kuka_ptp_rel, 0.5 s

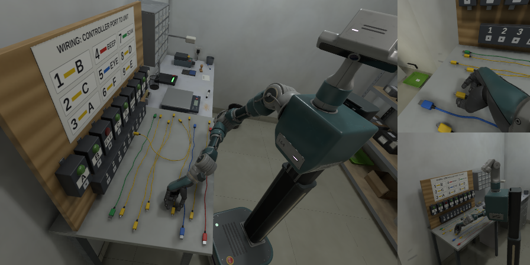R joints 15 38 -52 113 -2 -54 102, 485 -31 807, 23 56 -80, 92 -38 -1, 15, tips 15 26 125, 15 69 125, 6 43 74, -10 40 66, -22 39 59. Torso joints 731. Base. Camera 611 337 1562, -32 -69 -65, -94 30 15

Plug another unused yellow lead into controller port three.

PTP_REL {A1 0.36, A2 0.04, A3 -1.09, A4 -1.53, A5 -0.81, A6 1.35, A7 1.19}
GRIP(15.5)
